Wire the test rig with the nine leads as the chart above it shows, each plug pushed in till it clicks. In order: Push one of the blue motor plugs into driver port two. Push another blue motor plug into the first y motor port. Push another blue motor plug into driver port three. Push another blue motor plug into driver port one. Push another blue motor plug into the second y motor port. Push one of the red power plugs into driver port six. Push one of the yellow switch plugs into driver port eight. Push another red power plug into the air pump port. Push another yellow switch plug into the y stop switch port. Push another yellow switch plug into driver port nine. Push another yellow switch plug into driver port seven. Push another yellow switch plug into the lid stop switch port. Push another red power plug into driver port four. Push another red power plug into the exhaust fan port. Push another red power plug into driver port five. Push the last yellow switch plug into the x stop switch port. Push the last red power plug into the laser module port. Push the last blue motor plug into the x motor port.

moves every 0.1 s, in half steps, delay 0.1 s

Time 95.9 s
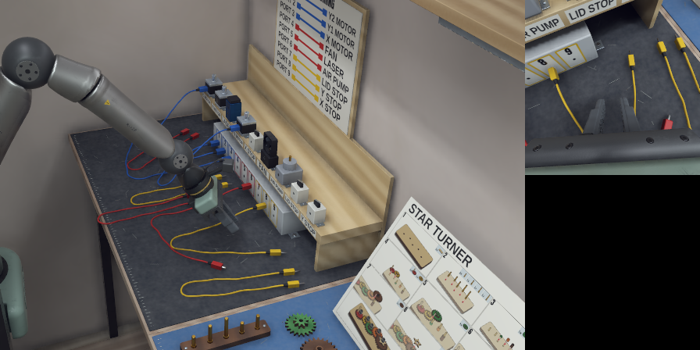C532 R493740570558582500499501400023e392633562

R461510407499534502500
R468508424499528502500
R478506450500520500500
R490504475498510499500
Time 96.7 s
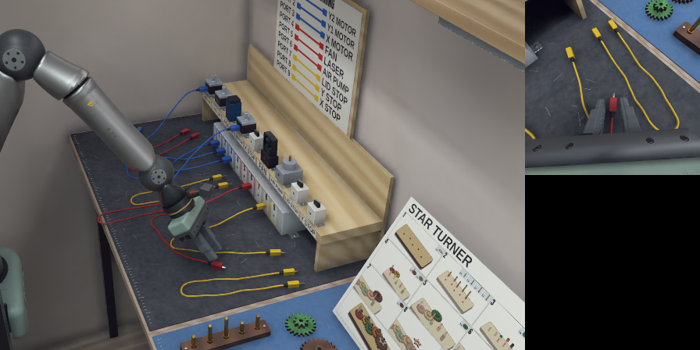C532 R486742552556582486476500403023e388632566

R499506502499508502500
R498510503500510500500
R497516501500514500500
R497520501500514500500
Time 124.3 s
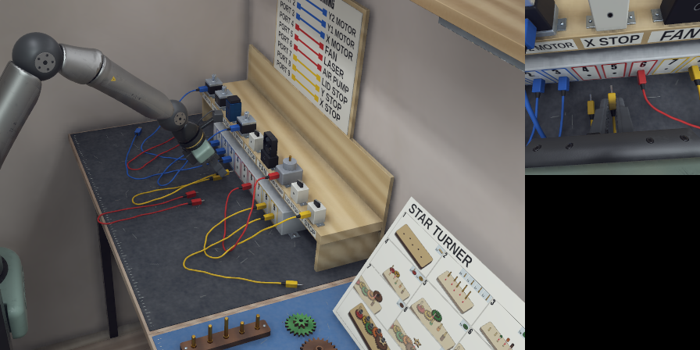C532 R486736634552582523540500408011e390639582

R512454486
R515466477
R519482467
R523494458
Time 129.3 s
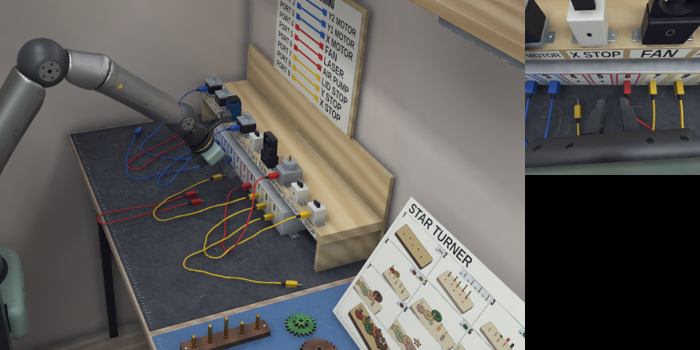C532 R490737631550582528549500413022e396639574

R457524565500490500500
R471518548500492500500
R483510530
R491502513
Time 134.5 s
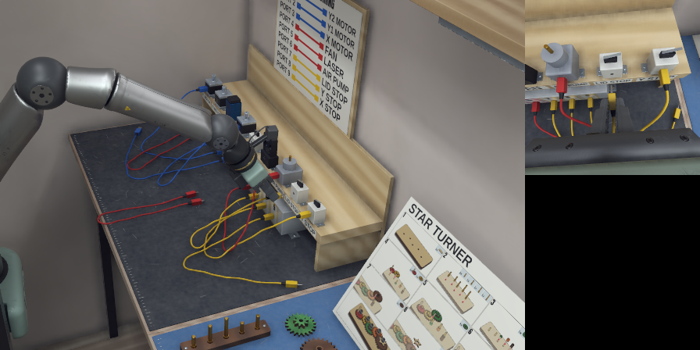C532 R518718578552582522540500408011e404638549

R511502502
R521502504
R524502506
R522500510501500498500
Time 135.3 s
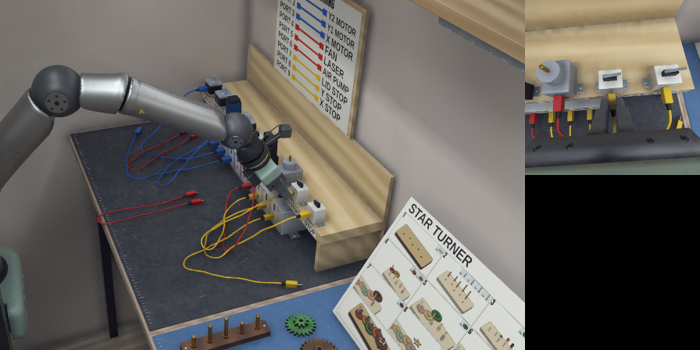C532 R525718580552583523540500408011e409643551

R526502512
hold
R514500507
R507500504
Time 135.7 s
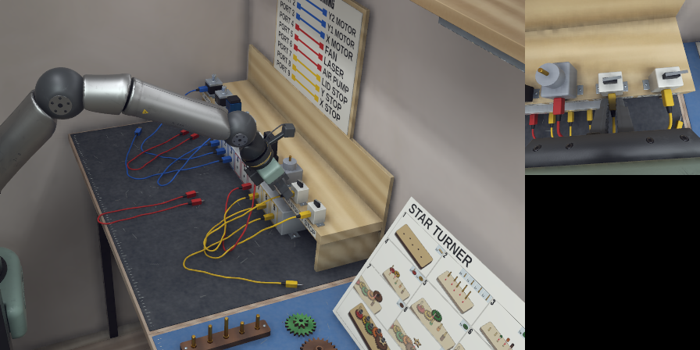C532 R526718580550583522540500408011e411645552

R503500502
R499500502
hold
hold
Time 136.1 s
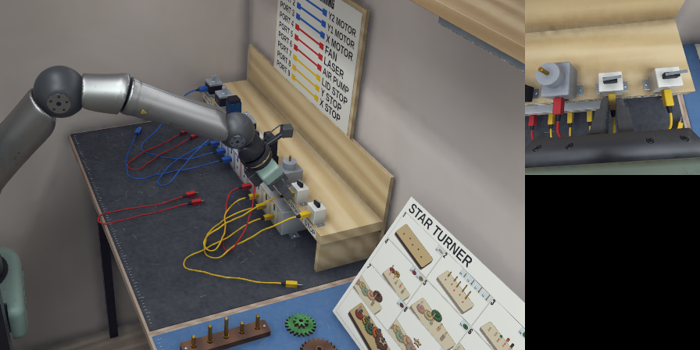C532 R526718580552582523540500408011e410643551

R499500502500500500512
hold
hold
hold
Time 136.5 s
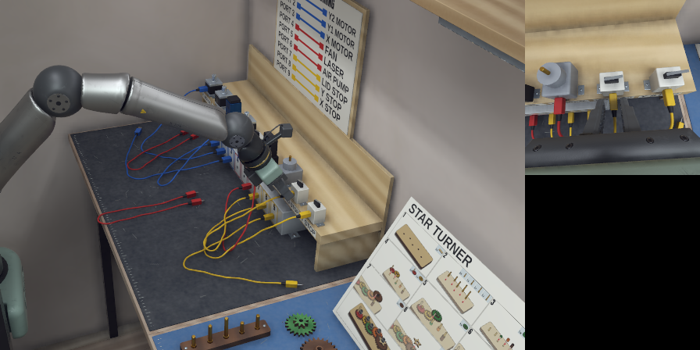C532 R526718581552582523540500408023e410643551

R499498497
R492490497
R485480497
R472476506502498501500
R460480514
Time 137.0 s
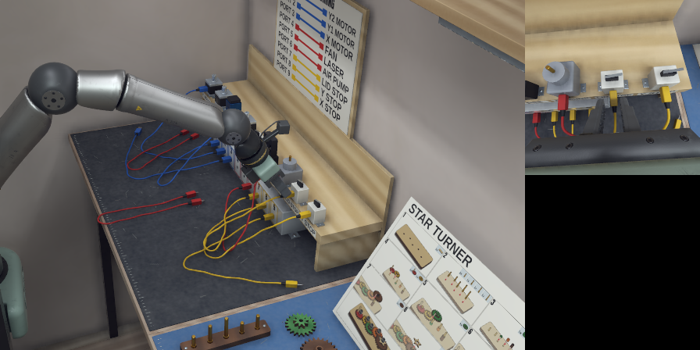C532 R523715580552582523540500408023e408642551

R449482524500498500500
R440488533500496500500
R438500536500496500500
R439510539500496500500
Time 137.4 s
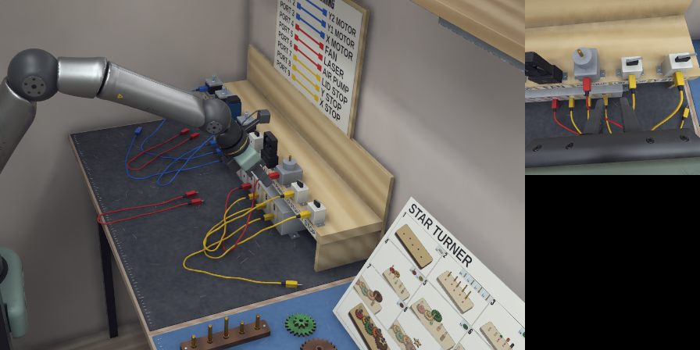C532 R511712586552582525542500409023e399635551

R438520543500496500500
R435530548500494500500
R432542553500494500500
R428550555500494500500
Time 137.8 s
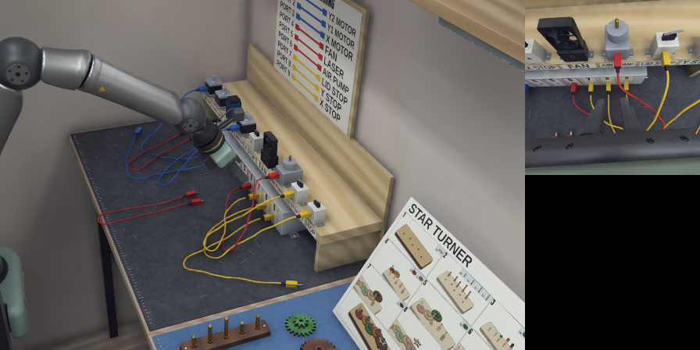C532 R497718596551582526546500411023e391631554

R427556557
R428556558499496502500
R427556560499494502500
R427554557500494500500
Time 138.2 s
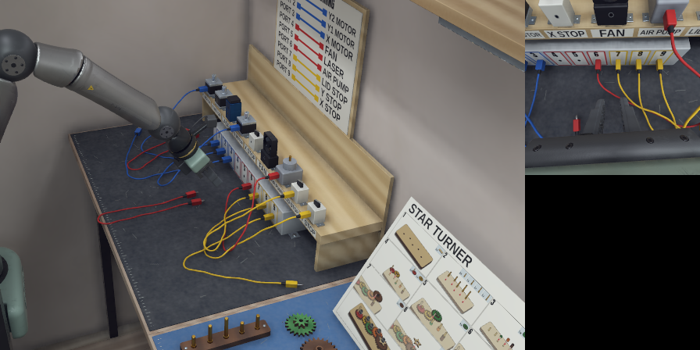C532 R481730609550582528549500413023e386629559

R432550553500494500500
R439544549500494500500
R456532534
R472518520
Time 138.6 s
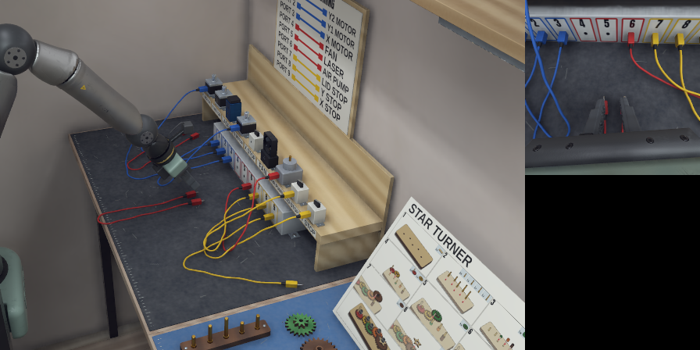C532 R467740620549582530553500415023e383630567

R487508508
hold
R500500500
hold
R500504500
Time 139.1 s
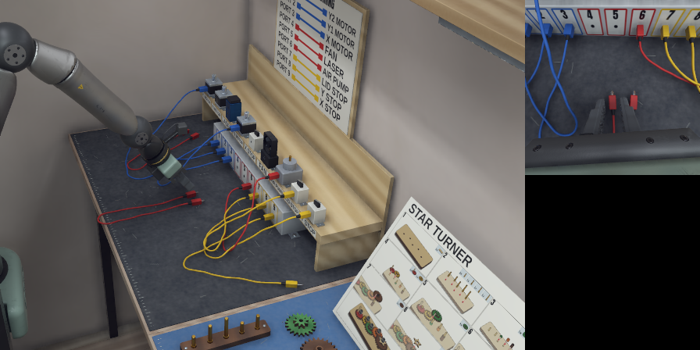C532 R464742622549582530553500415023e381630570

R502516501
R501528503
R499534502
R500532500
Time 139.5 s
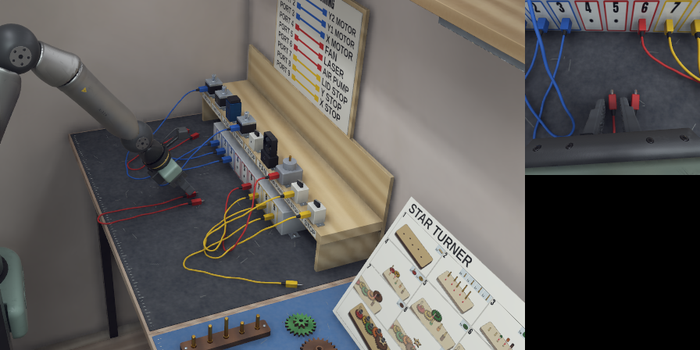C532 R464746622549582530552500415023e383631572

R500520500
hold
hold
hold
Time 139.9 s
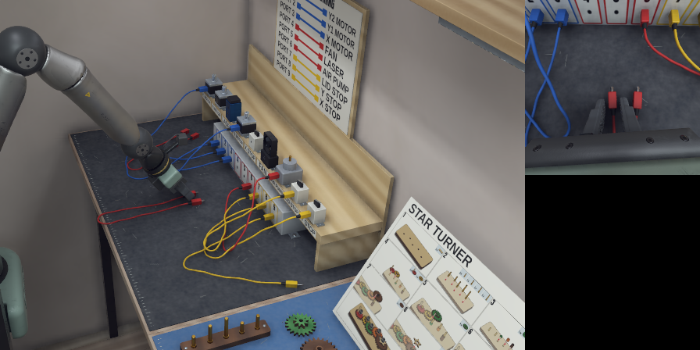C532 R464750622549582530553500415023e386633573

hold
hold
hold
R502498501
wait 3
R500502500500500500477
hold
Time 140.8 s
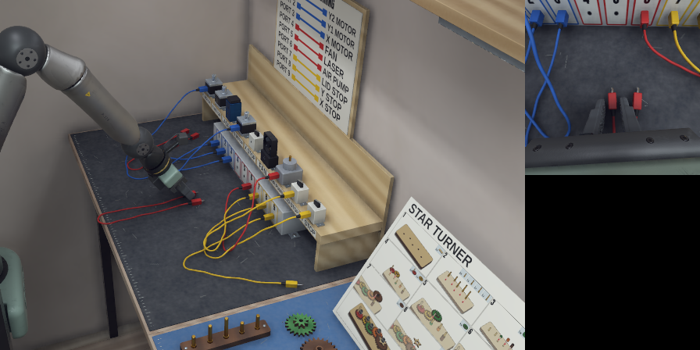C532 R465749622549582530553500415023e386633573

hold
hold
R500492500
R502480501
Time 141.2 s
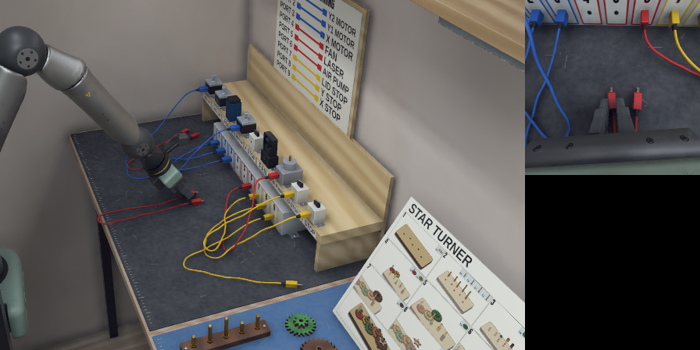C532 R465749622549582530553500415012e385633573

R511470512500502500500
R525466528500504500500
R539472547500508500500
R549484563500512500500
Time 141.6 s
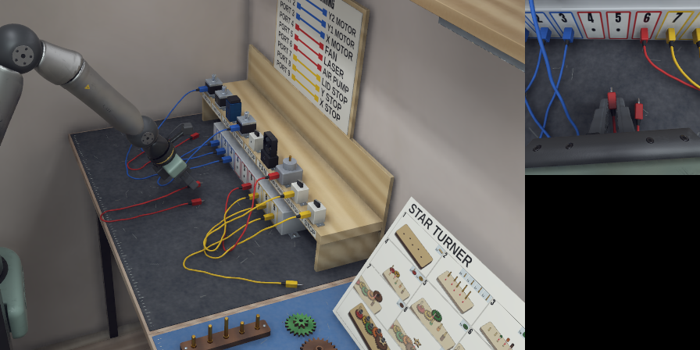C532 R468743627549582529551500414012e383632574

R554498571500512500500
R556508571500512500500
R548510558500510500500
R530510541501506498500
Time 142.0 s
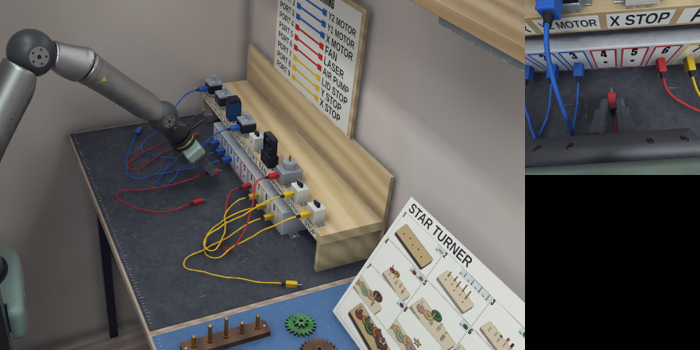C532 R480743642551582524542500409012e386640589

R516504523
hold
R502500501500500500500
hold
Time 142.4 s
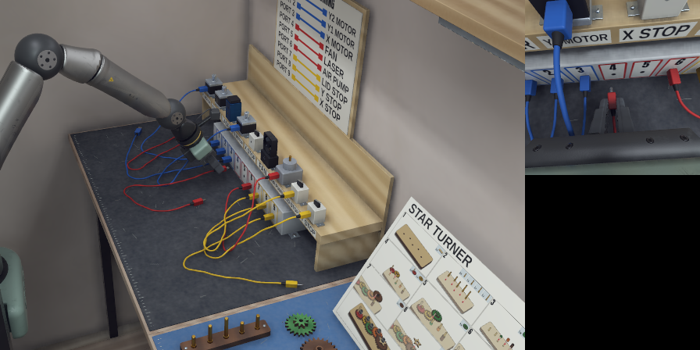C532 R483744646552582523541500409012e388645595

hold
R513500499500502500500
R524500499
R527500503
R524498506
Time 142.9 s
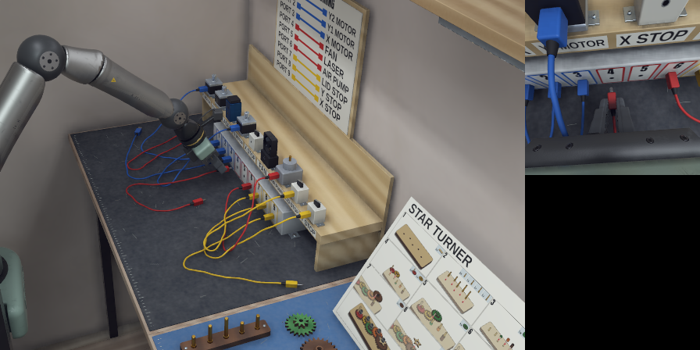C532 R486744646552582523540500408012e389646595

R522500510
R521502509
R525500509
R528500511
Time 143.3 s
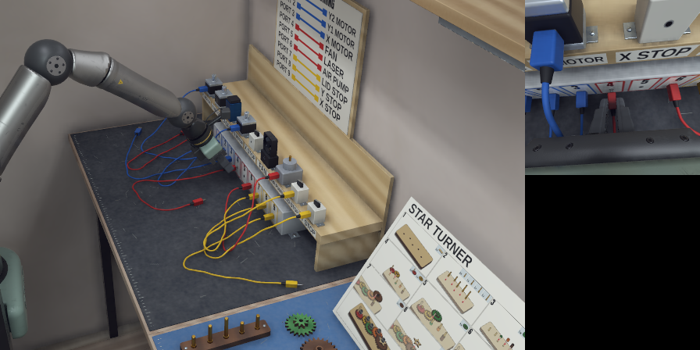C532 R490744647551583523540500408012e393649596

R527500510
R519500508
R514500504
R504500501
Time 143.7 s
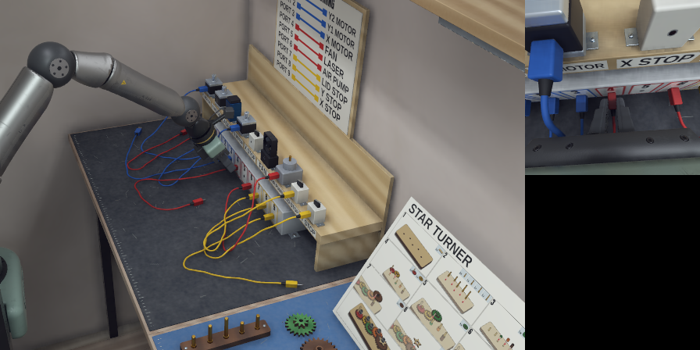C532 R491744648551583522540500408012e394650596

R501500498
R497500498
hold
hold
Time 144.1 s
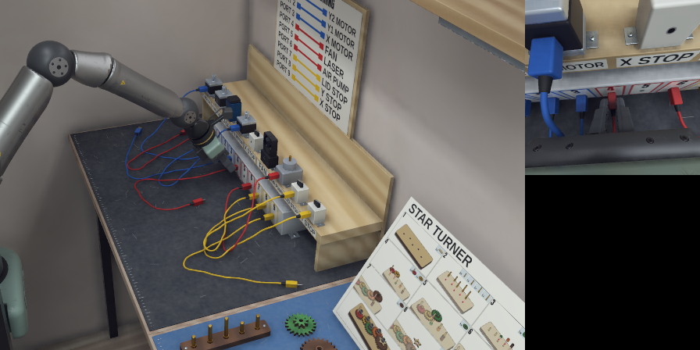C532 R491744648552582523540500408012e393649596

R498498496500500500511
hold
R497498498
hold
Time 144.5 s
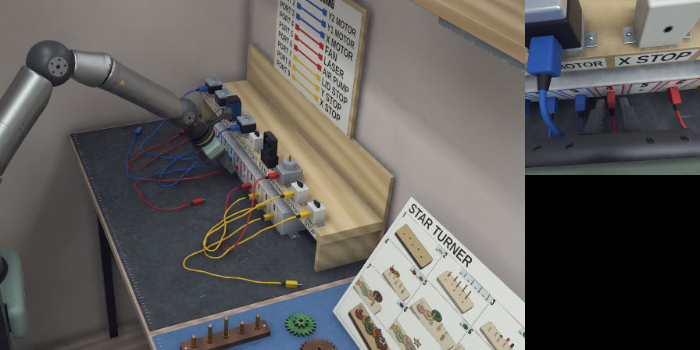C532 R491744647552582523540501408023e393649596

hold
R495490497
R487480491
R477474477500498500500
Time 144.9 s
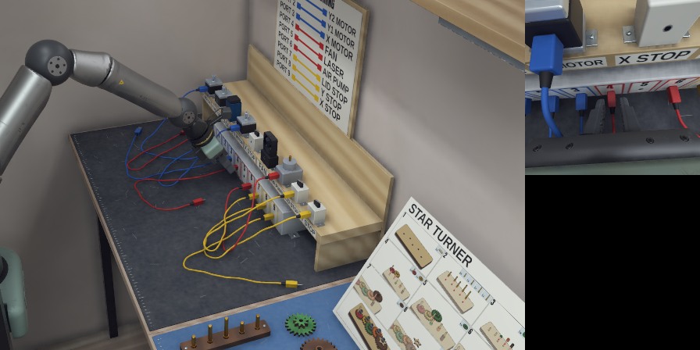C532 R490743647552582523540500408023e392648595

R472476462498496499500
R466482446500492500500
R462492434500490500500
R456502421499490502500
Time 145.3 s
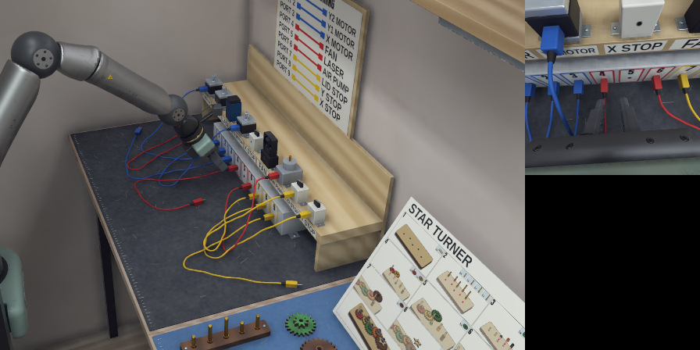C532 R484738640552582525543500410023e388640588

R450512417499488502500
R454516417500488500500
R460516426500490500500
R470514447499492502500
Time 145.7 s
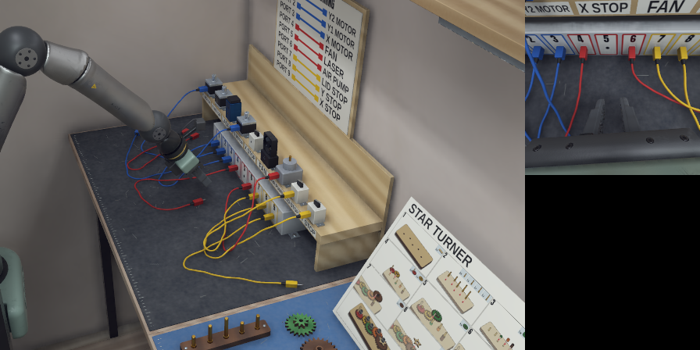C532 R474740622550582529551500414023e386632571

R483508467
R493504486
hold
hold
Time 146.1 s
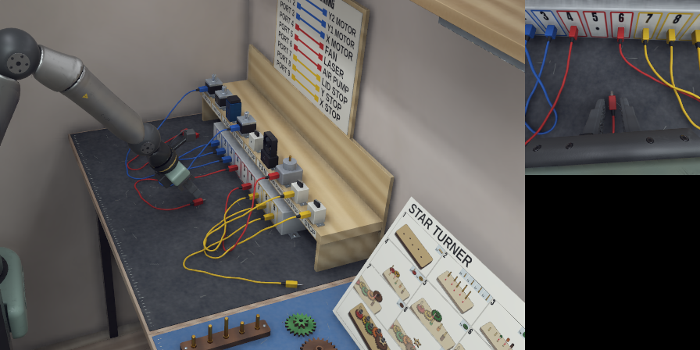C532 R470742613548582531554500416023e386630563

R500516500500498500500
R499530502
R502536501
R499532502
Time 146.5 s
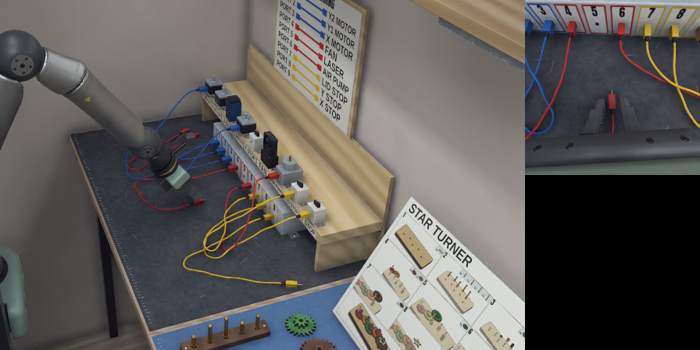C532 R470745613548582531555500416023e388631563

R498522499502500501500
R500506500
hold
hold
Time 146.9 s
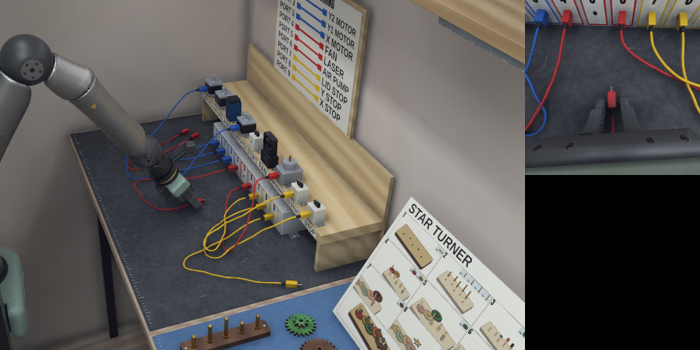C532 R470750614548582532555501416023e392633563

R500500500500500500477
hold
hold
hold
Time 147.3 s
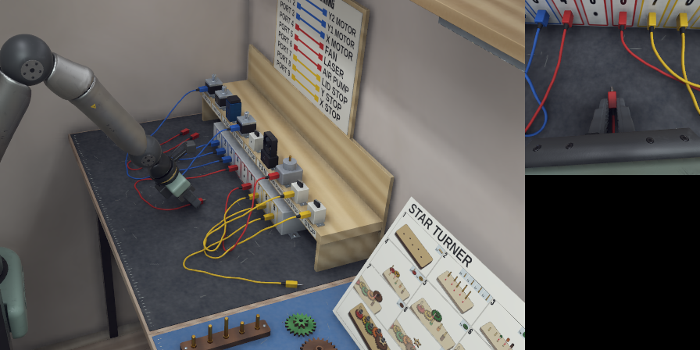C532 R470750614548582532555501416012e392633563

R500498500
R500488500
R504474501
R518456502500504500500
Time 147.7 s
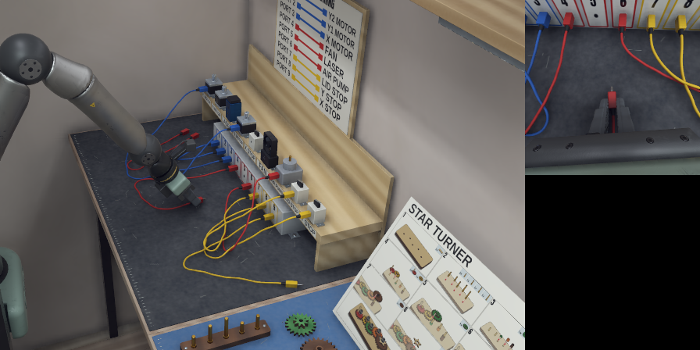C532 R470748614548582532555501416012e391633563

R530442505500506500500
R545436508500508500500
R561434506500510500500
R575436506500512500500
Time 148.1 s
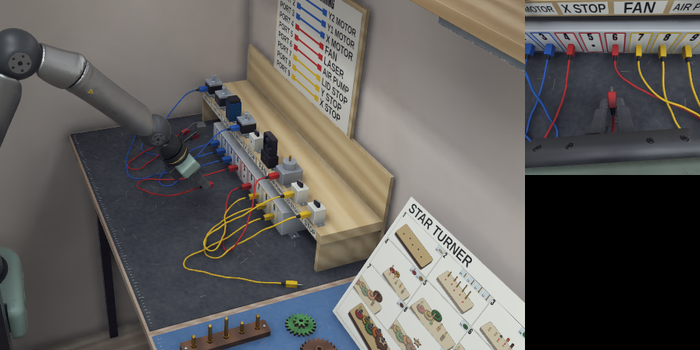C532 R478735615549582529550501414012e386631564

R582440506499512497500
R579446507499510497500e527518513
R569452507500510500500
R551466502
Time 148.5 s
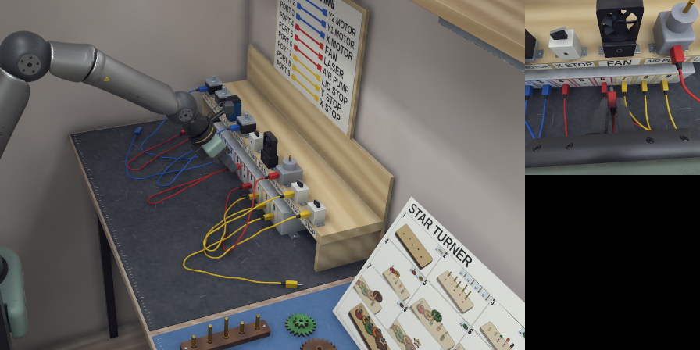C532 R497721616552582524542500409012e392634568

R530480505501504498500
R513490502
hold
R501500498
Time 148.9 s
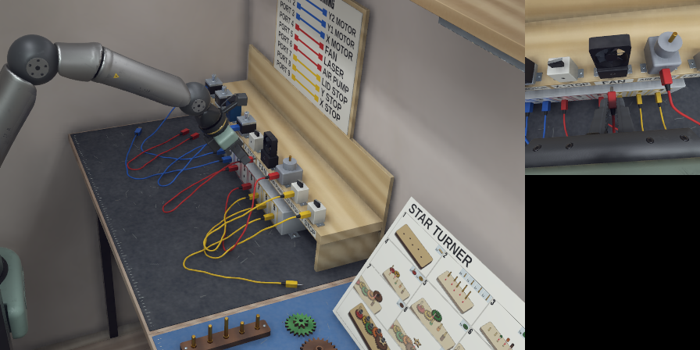C532 R501718617553582523540500408012e393636569

hold
hold
hold
R512500503499500502500
R523502505
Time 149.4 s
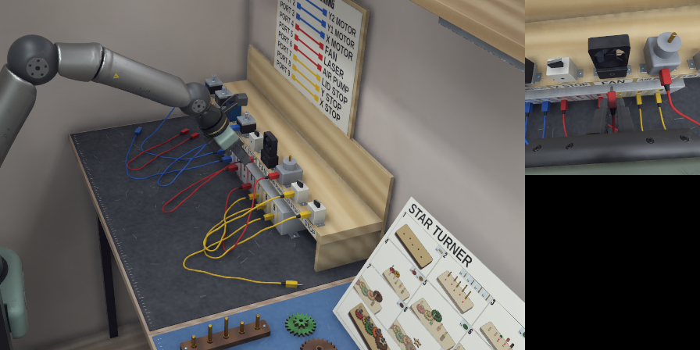C532 R501718617553582523540500408012e393636569

R524502506
R523500508
R522500510
R522502510
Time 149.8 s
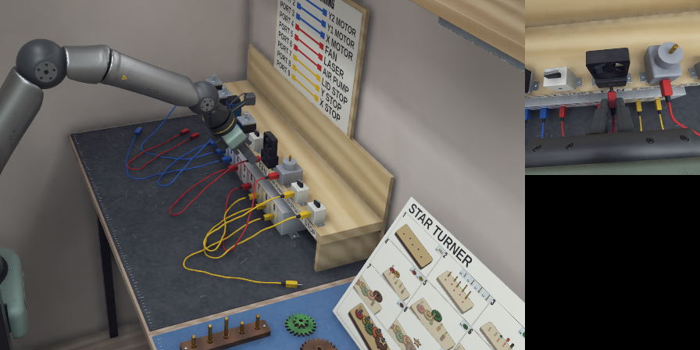C532 R506718618552582523540500408012e397639571

R526502512
R530504513
R526504512
hold
